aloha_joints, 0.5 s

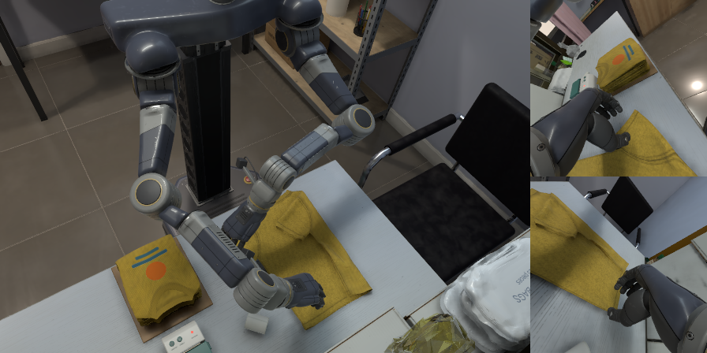R joints 21 75 -74 35 109 -72 -84, 646 -123 77, 10 7 -99, 6 100 7, 36, tips 15 21 125, 21 72 125, 4 72 125, -12 73 122, -27 75 110. L joints 0 67 -78 78 69 -61 -6, 424 -171 82, -1 3 -100, -17 98 3, 41, tips 15 -18 124, 21 -75 125, 4 -75 125, -13 -75 122, -28 -78 109. Torso joints 504. Base. Camera 875 -441 1070, -48 36 -80, 52 85 7
[-0.003, 1.172, -1.362, 1.359, 1.205, -1.066, -0.111, 0.43, 0.015, -0.018, 0.124, 0.021, -0.075, 0.125, 0.004, -0.075, 0.125, -0.013, -0.075, 0.122, -0.028, -0.078, 0.109, 0.374, 1.305, -1.297, 0.615, 1.895, -1.263, -1.464, 0.38, 0.015, 0.021, 0.125, 0.021, 0.072, 0.125, 0.004, 0.072, 0.125, -0.012, 0.073, 0.122, -0.027, 0.075, 0.110, 0.504, 0.000, 0.000, 0.000]

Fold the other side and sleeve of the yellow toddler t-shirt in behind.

[-0.067, 1.117, -1.380, 1.272, 1.158, -0.984, -0.129, 0.43, 0.015, -0.018, 0.124, 0.021, -0.075, 0.125, 0.004, -0.075, 0.125, -0.013, -0.075, 0.122, -0.028, -0.077, 0.109, 0.312, 1.260, -1.276, 0.501, 1.889, -1.237, -1.550, 0.37, 0.015, 0.021, 0.125, 0.021, 0.073, 0.125, 0.004, 0.072, 0.125, -0.012, 0.073, 0.122, -0.027, 0.075, 0.110, 0.505, 0.000, 0.000, 0.000]
